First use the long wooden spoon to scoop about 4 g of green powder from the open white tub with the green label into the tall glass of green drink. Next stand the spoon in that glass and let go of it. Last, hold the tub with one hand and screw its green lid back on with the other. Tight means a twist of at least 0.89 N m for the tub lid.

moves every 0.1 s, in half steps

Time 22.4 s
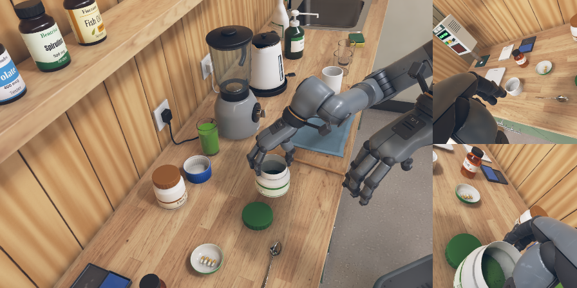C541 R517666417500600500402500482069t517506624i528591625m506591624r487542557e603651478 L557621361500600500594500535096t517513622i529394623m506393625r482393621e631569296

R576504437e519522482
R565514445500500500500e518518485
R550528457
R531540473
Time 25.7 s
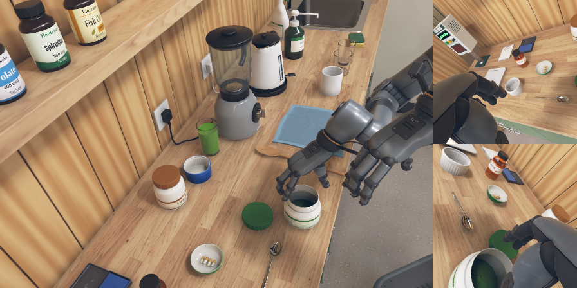C541 R533672403500600500402500482096t517489623i529605624m506605625r487540566e609657474 L557621361500600500594500535096t517513622i529394623m506393625r482393621e631569296

R500422500
R500426500e464482490
R500442500
R500464500
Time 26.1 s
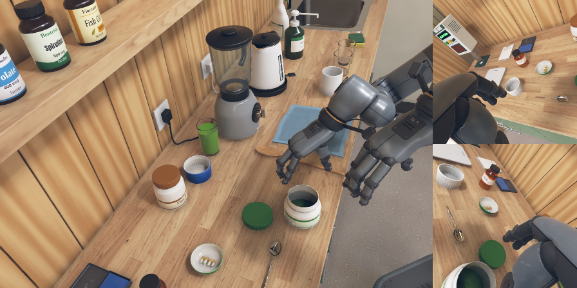C541 R533657403500600500402500482096t517489623i529605624m506605625r487540566e603654472 L557621361500600500594500535096t517513622i529394623m506393625r482393621e631569296

R500482500
hold
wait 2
Rt500499500m500499500
Rm500483499
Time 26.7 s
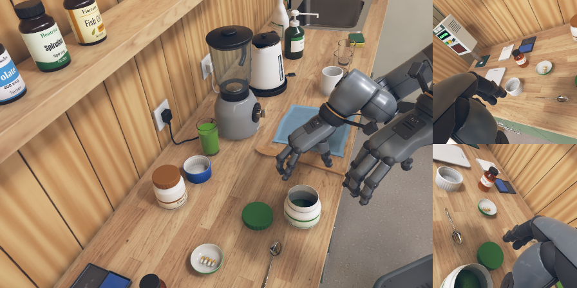C541 R533655403500600500402500482096t517489623i529605624m506605625r487540566e602653471 L557621361500600500594500535096t517513622i529394623m506393625r482393621e631569296

Rm500457487
Rt500498500i500501500m500445464
Rm500460456
Rm500481469
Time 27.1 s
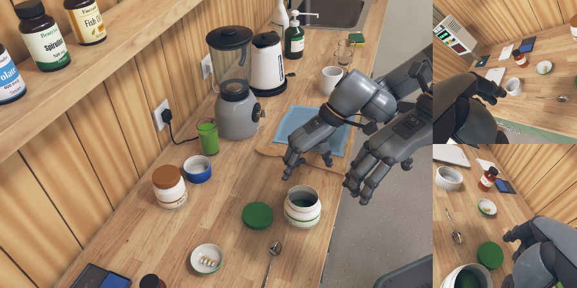C541 R533655403500600500402500482073t517488622i529605624m506549592r487540566e602653471 L557621361500600500594500535096t517513622i529394623m506393625r482393621e631569296

hold
Rm500498493
hold
R501500504
